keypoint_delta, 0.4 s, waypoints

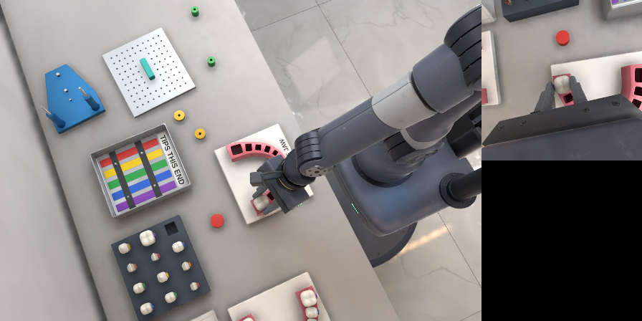R 53 951 173, -38 89 -24, -53 0 85, 33. Base. Camera 1868, 0 96 27, 100 0 0

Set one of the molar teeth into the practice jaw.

R499501501507500490496501507 B500500500
